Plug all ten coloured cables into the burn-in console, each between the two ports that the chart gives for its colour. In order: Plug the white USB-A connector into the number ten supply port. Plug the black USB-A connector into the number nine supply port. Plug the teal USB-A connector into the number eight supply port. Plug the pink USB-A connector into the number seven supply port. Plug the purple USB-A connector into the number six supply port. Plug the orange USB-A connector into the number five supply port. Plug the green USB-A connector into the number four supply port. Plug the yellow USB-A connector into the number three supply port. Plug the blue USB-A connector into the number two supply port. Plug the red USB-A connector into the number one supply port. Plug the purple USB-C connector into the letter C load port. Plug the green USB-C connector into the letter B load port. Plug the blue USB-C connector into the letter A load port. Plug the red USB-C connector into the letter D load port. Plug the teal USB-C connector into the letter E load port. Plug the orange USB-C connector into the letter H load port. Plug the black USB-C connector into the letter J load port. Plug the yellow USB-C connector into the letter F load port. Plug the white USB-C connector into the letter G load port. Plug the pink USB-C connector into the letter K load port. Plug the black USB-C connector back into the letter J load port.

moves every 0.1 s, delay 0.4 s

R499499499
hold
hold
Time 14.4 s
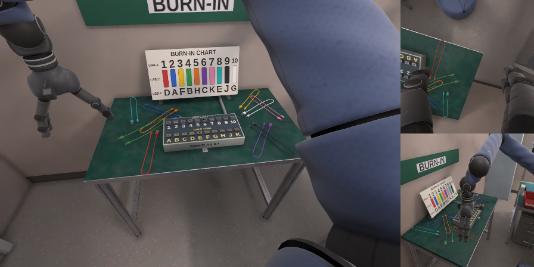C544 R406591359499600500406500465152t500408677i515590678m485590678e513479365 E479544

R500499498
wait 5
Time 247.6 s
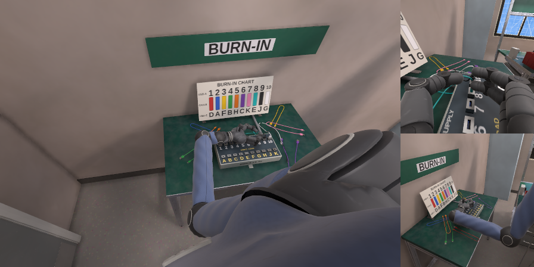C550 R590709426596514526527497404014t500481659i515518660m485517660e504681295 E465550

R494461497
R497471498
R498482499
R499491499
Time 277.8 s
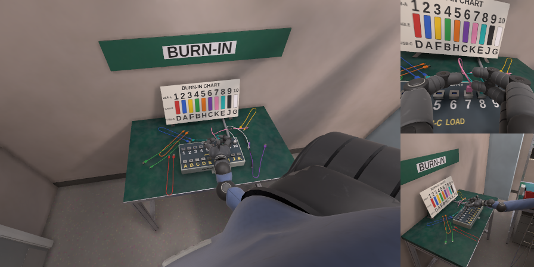C550 R525708415497531595600492506017t500479659i515519660m485519660e596679247 E465550

R500502497m500499500
R500502497
R500502497e503499501
R499503497e503499501
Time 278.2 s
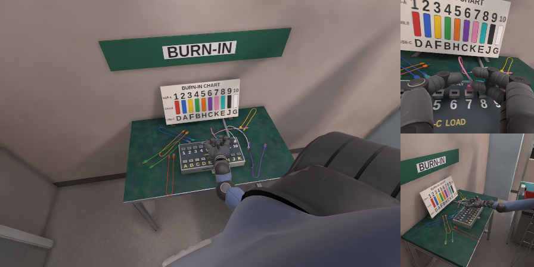C550 R525710416497531595600492505017t500479659i515519660m485519660e596680247 E465550

R499505497m500498500e502500500
R499507497e500500499
R498508497e500500499
R498509497m500496499
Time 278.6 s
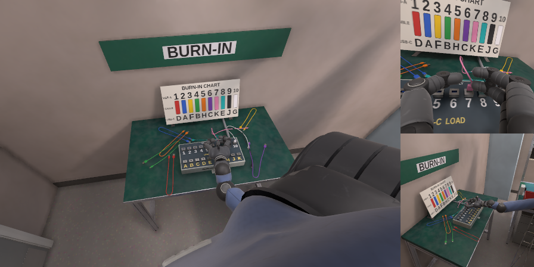C550 R525710415497531595599492505018t500479659i515519660m485520660e597679247 E465550

hold
R499508498m500495499
R499506499m500494499
R499503500
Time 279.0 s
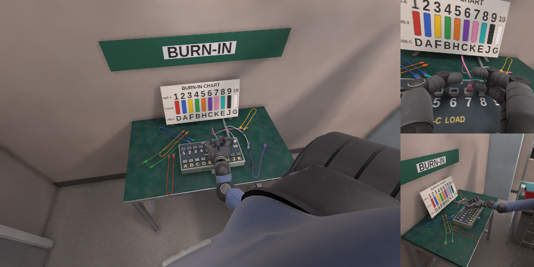C550 R525710415497530595599491505018t500479659i515519660m485521661e597679248 E465550

R499501500m500494499
R500499499
R501498499
hold
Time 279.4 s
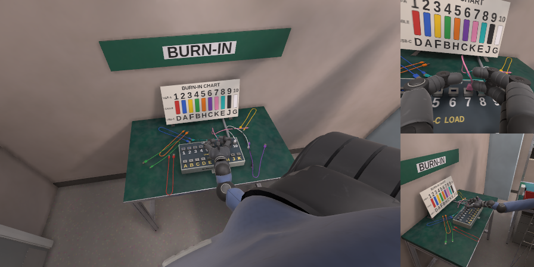C550 R526710415498531595599491506017t500479659i515519660m485520660e597679248 E465550

hold
Rm500499499
hold
hold
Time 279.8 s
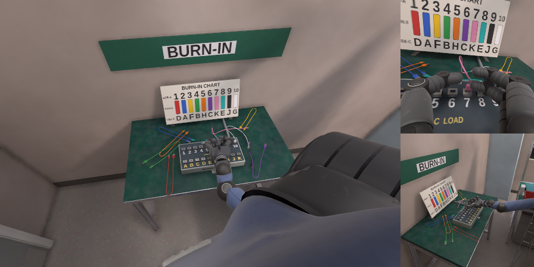C550 R526710415497531595599491506016t500479659i515519660m485516660e597679247 E465550

Rm500501500
R499498499
R498497499
R497496500m500501500
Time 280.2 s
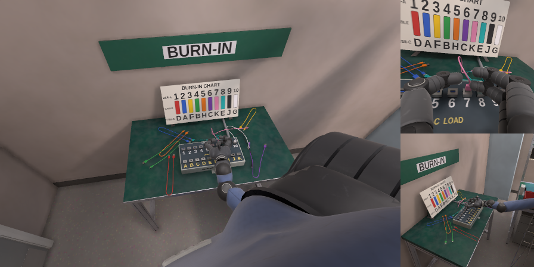C550 R526710415497531595599492506016t500480659i515519660m485516659e597679247 E465550

R498498500m500502501
R498500499
R499502499
R499502498
hold
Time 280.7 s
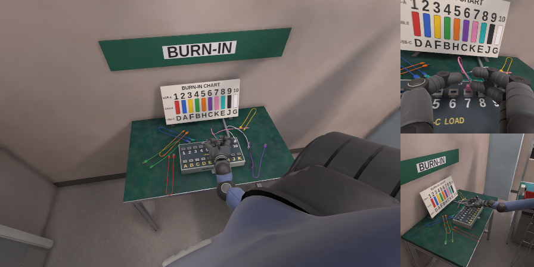C550 R525709415497531595600492506016t500480659i515519660m485517660e597679247 E465550

R499502497
R499503497
R499504497
R499505497m500498499
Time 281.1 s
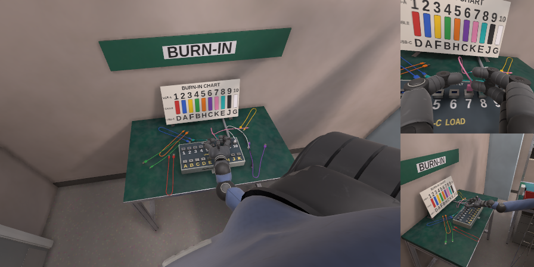C550 R525710415497531595600492505017t500480659i515519660m485519660e596679247 E465550

R498507497
R498508497m500496499
R498509497
Rm500494498
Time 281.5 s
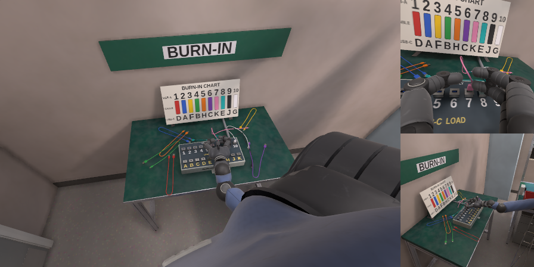C550 R525710415497530595599491506018t500480659i515519660m485521661e596679247 E465550

hold
Rm500493498
hold
Rm500492498
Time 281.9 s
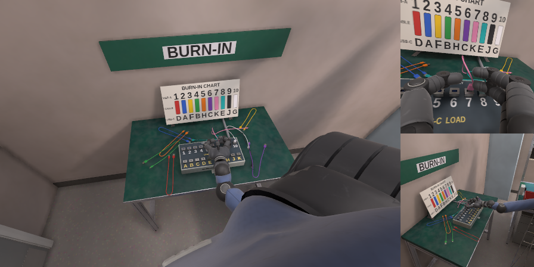C550 R525710415497530595599491506019t500479659i515519660m485522661e596680248 E465550

hold
Rm500491498
hold
Rm500490497
Rm500490497
hold
Rm500489497
Rm500489496
hold
Rm500489496
hold
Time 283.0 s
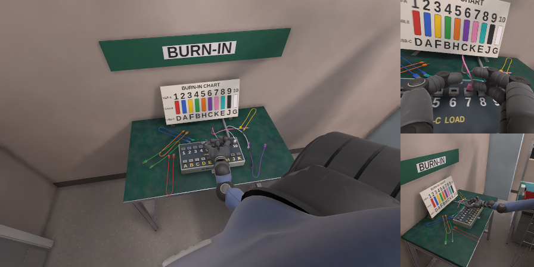C550 R525710415498530595599490506018t500479659i515519660m485521661e596680248 E465550

Rm500489496
hold
Rm500494498
Rm500495498
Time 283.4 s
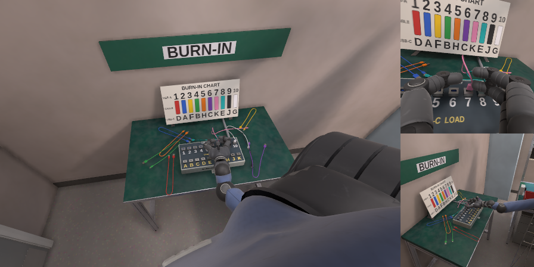C550 R525711415497530595599490506016t500479659i515519660m485517659e596680247 E465550

R497505498m500496499
hold
R496505498m500497499
R495505498m500497500
Rm500497500
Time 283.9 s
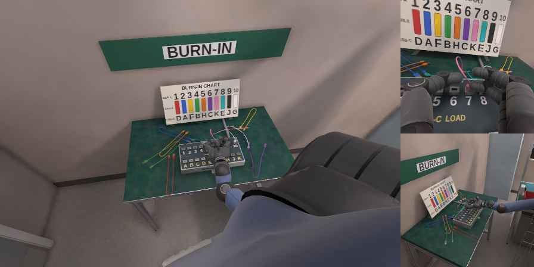C550 R525711415498531595599491505015t500480659i515519660m485515659e596680247 E465550

R496506498m500497500
R496506498
Re500500502
R497507498
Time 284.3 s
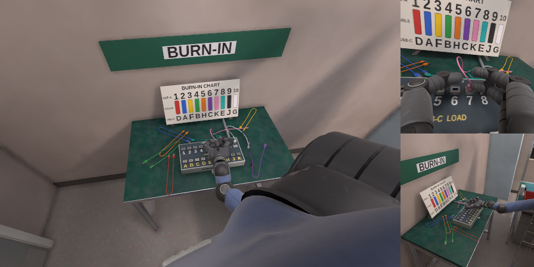C550 R525711415498531595599491505016t500480659i515519660m485517660e595680247 E465550

Rm500496499
hold
hold
R499503500
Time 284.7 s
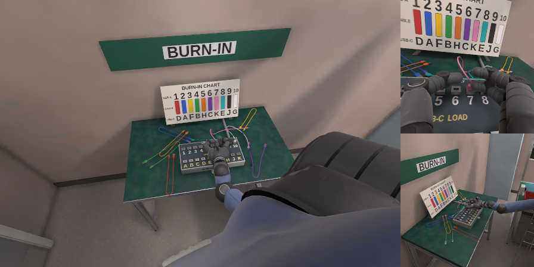C550 R524711415498530595599491505017t500480659i515519660m485518660e596680247 E465550

R501499502499500501500
R502496502m500497500
R502493501
R502493500m500499500
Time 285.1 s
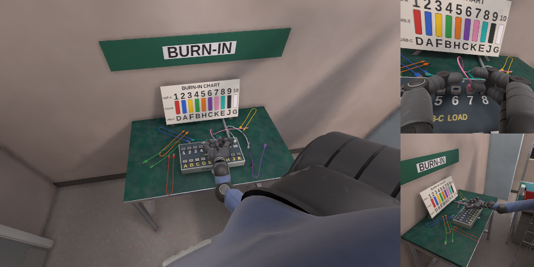C550 R525711415498531595599491505016t500480659i515519660m485518660e596680247 E465550

Rm500501500
R500498498m500503500
hold
R500498498t500498500i500502501m500504501
